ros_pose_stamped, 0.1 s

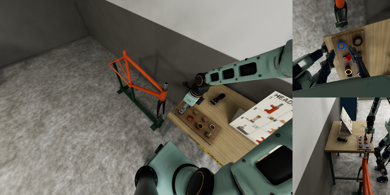R 356 220 85, -1 0 -100, 100 -1 -1, 54. Base. Camera -32 185 684, 36 39 -85, 73 -68 0
pose: {position: {x: 0.3561, y: 0.2199, z: 0.0852}, orientation: {x: -0.711, y: -0.704, z: 0.001, w: 0.003}}
gripper: {position: 0.0537}
base: {forward: 0.0000, left: 0.0000, turn_left: 0.000}

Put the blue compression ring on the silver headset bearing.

pose: {position: {x: 0.3562, y: 0.2194, z: 0.0730}, orientation: {x: -0.711, y: -0.703, z: 0.001, w: 0.001}}
base: {forward: -0.0001, left: -0.0002, turn_left: 0.000}
